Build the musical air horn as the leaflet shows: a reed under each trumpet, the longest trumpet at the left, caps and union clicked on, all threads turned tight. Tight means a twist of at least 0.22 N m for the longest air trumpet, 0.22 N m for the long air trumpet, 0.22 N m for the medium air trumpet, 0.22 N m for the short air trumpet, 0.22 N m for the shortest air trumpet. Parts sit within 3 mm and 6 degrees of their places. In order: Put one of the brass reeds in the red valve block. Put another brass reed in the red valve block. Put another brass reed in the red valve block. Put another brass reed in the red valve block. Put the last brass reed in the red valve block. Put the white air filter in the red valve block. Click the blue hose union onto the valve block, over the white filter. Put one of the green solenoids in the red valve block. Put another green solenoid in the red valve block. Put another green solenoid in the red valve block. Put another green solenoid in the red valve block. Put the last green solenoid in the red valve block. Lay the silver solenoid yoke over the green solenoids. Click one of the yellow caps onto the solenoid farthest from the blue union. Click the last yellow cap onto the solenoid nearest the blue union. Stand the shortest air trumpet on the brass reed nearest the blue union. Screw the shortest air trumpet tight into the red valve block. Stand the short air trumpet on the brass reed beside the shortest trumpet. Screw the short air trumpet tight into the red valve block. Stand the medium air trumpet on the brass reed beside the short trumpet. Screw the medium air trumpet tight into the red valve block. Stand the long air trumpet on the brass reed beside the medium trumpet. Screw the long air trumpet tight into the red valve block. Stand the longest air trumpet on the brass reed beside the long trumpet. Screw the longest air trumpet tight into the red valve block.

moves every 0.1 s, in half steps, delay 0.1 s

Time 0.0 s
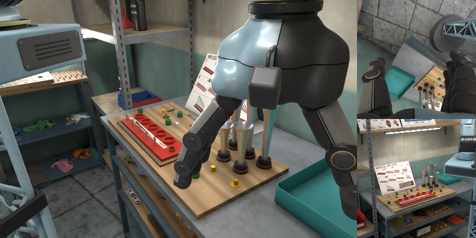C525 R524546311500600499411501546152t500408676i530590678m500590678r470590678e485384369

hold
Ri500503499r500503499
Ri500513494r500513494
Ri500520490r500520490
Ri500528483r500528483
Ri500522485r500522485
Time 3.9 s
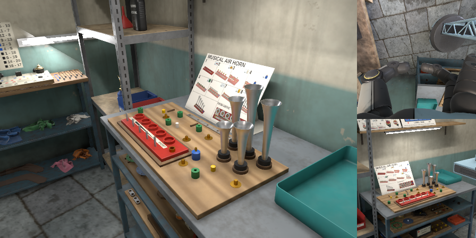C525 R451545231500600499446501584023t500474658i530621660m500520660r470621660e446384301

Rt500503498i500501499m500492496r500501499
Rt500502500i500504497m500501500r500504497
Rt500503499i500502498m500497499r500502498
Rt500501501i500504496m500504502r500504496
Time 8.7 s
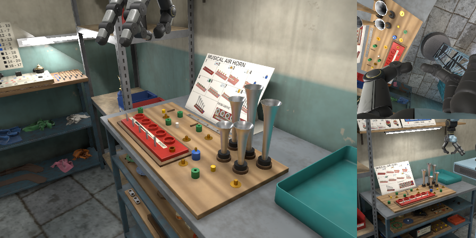C525 R488517409500600500457500410018t500478658i530624657m500519660r470624657e422362374

R520514607502448500500
R520518607502450500500
R518520605502452500500
R518522605504452500500
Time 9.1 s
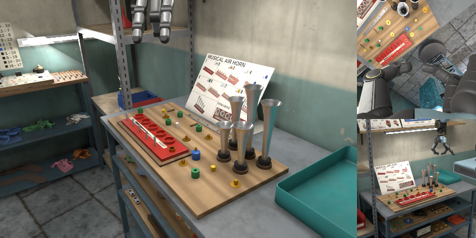C525 R492520432500600499494499400018t500478658i530624657m500519660r470624657e433368384

R518524605504454500500
R517528603502458500500
R517534603502460500500
R517538601502464500500e554548552
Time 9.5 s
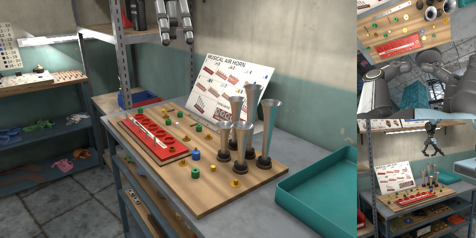C525 R496526455499600499527500404018t500478658i530624657m500519660r470624657e444376396

R515544599502466500500e552552552
R514552589502472498500e548556555
R512558577502478498500e542554553
R508556554502486500500e531546544
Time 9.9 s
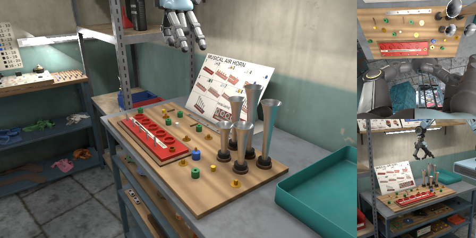C525 R499534473499600499547500412018t500478658i530624657m500519660r470624657e452385405

R504548530
R503528510
hold
R502500498502500498500
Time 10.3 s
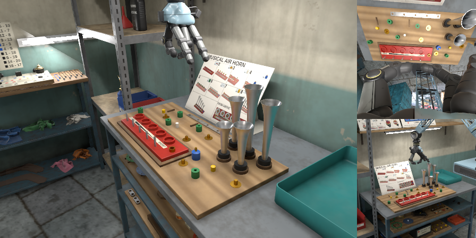C525 R500544481499600500553500415018t500478658i530624657m500519660r470624657e457393412

hold
R500500498
hold
R500508498e500508498
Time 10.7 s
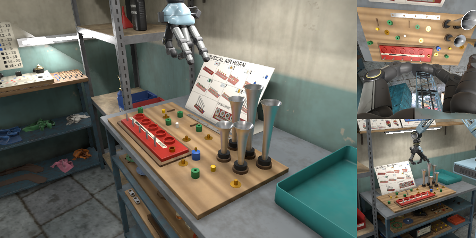C525 R500544481500600500553500415018t500478658i530624657m500519660r470624657e457393412

R500522500e502522500
R500538500e502536502
R500550500e502544504
R500550500e502546504
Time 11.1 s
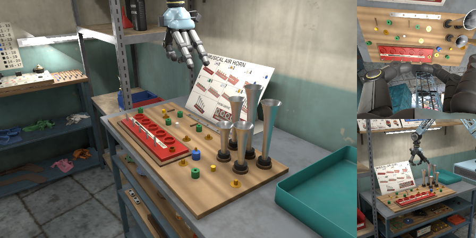C525 R500550481500600500553500415018t500478658i530624657m500519660r470624657e458399412

R500544500e500542500
R500540500e500540498
R500542498e500542500
R500540498e500540500
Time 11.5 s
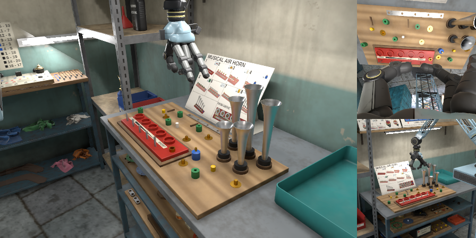C525 R500560481500600500553500415018t500478658i530624657m500519660r470624657e458409413

R500540500e500540500
R500536500e498538498
R500528500e496536494
R500514500e496520494
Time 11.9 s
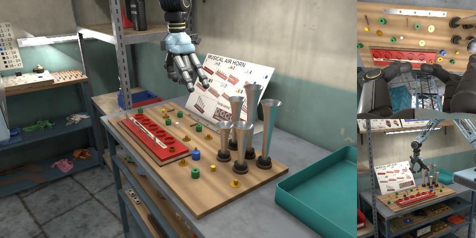C525 R500567481500600500553500415018t500478658i530624657m500519660r470624657e458415413

hold
hold
hold
hold
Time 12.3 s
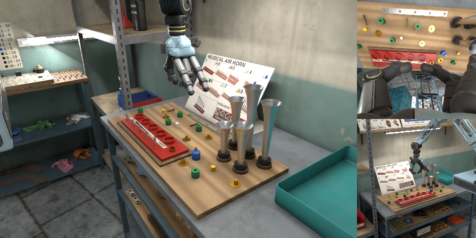C525 R500569481500600500553500415018t500478658i530624657m500519660r470624657e457418412

R504512496500494500500
R507530491500486500500
R511556487500476500500
R515576487500466500500
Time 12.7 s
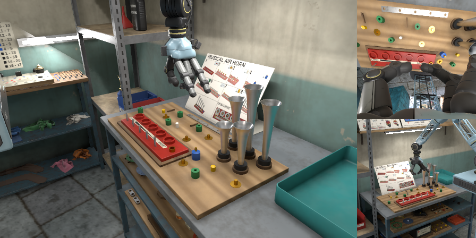C525 R501572480500600500557500418018t500478658i530624657m500519660r470624657e459419412

R515588485500462500500
R515594485502464500500e553558510
R511596487502466500500e549562513
R511594489500470498500e543564517
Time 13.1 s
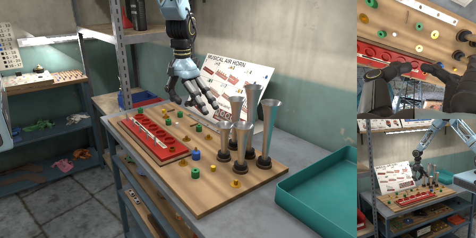C525 R504592477499600500578501437018t500478658i530624657m500519660r470624657e472433416

R509592491500476498500e536564521
R506588494502482500500
R504572494
R502550498502498498500
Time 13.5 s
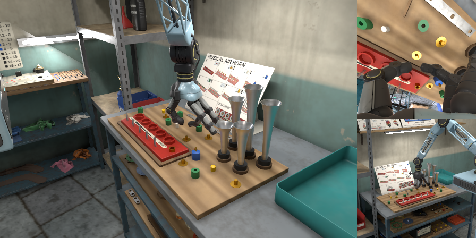C525 R506612475499600500587501452018t500478658i530624657m500519660r470624657e479447420

R500524500
hold
hold
hold
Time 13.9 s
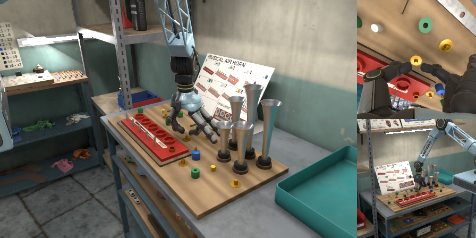C525 R506617475500600500588500452018t500478658i530624657m500519660r470624657e479449421

R500512498t500502500m500498500
R500522496t500506500m500495500
R500520498
R500512500m500495500
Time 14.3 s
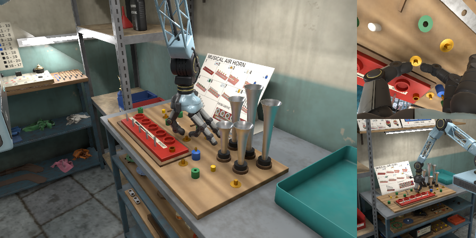C525 R506619475500600500587500452015t500480658i530624657m500518660r470624657e479450422

Rt500504500m500495500
Rm500495500
Rt500504500m500495500
Rt500500499m500498499
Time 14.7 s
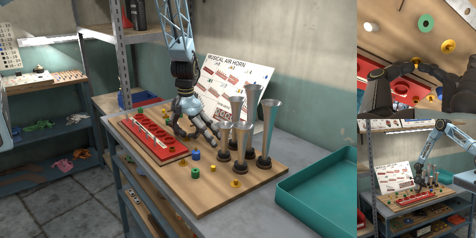C525 R506620475500600500587500452004t500484659i530624657m500512661r470624657e480451423

Rt500502498i500496503m500496497r500496503
Ri500493506r500493506
Rt500504498i500492506m500494497r500492506
R500498500i500492506r500492506
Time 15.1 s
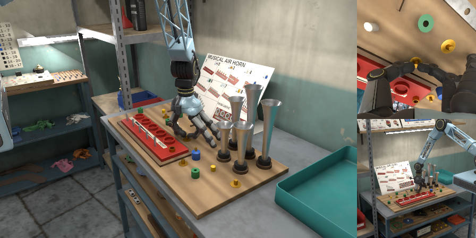C525 R506620475500600500587500452004t500484658i530620661m500512660r470620661e480451423

R500486500t500505498i500492506m500493497r500492506
R496472500t500505497i500492505m500492496r500492505
R482460501500498500500i500492505r500492505
R466456504498496500500i500492505r500492505
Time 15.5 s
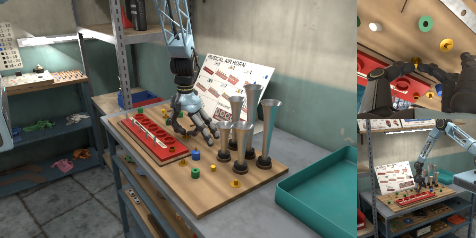C525 R505615475500600500588500452004t500484658i530609669m500512660r470609669e478447422

R444458508498492500500i500492505r500492505e470458500
R425464511500488500500i500492505r500492505
R417478510500486500500i500491504m500491495r500491504
R419492512500486500500
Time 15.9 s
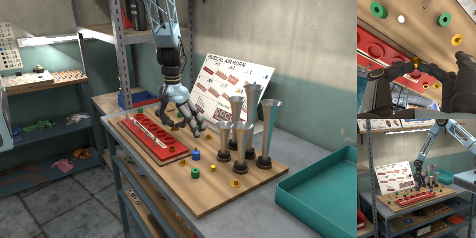C525 R493608477501600500591500458004t500484658i530600674m500512660r470600674e472440422

R438508508498490502500
R464516505498494502500
R484514499
hold
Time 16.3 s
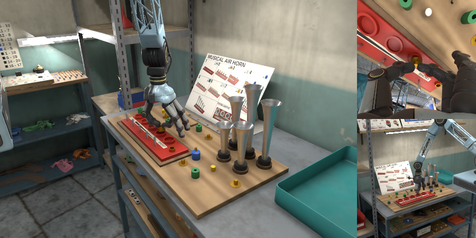C525 R481610478500600499593500464004t500484658i530595676m500512660r470595676e465438428

R500500500
hold
hold
hold
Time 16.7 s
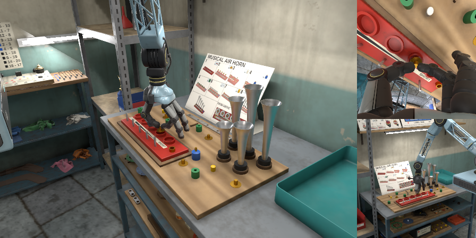C525 R481610478500600499593500464004t500484658i530595676m500512660r470595676e465438428

R498502500502500502500
R498506500504500502500
R500512500
R498516500
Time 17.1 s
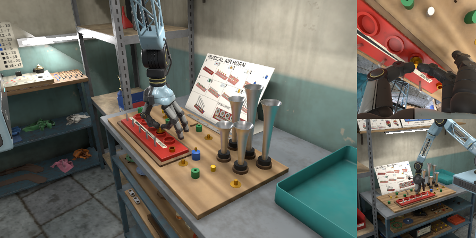C525 R481612478499600501593501464004t500484658i530595676m500512660r470595676e467439428

R498518500
R500518500
R502512500
hold
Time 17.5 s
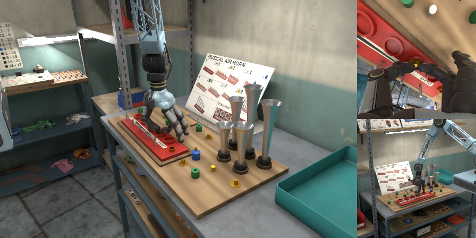C525 R481615479499600501593501464004t500484658i530595676m500512660r470597675e467442430

hold
hold
Rt500503499m500496498r500499501
R498500500t500501500m500499500r500500501
Rt500499500m500501500r500499500
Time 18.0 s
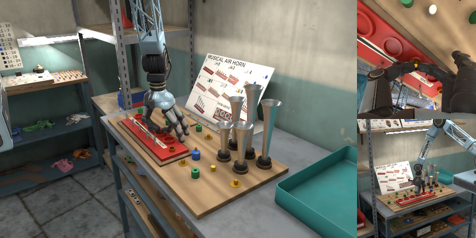C525 R481615479500600501593501464004t500484658i530595676m500512660r470597675e466442430

R500496500r500499500
R500486502t500498500m500502500r500500499
R499474508t500498500i500502499m500503500r500501499
R500470528500502502500t500495500i500511495m500506500r500510495
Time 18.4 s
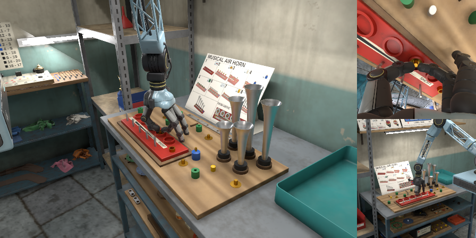C525 R481613479499600501593501464007t500483659i530595676m500513661r470597674e466440429

R504474550500506502500t500495500i500516491m500507500r500517491
R508482578500510500500i500520488r500515491e493514521
R505486598500514498500i500518488r500516489e488526535
R504494606498516498500t500499499i500513491e485538545
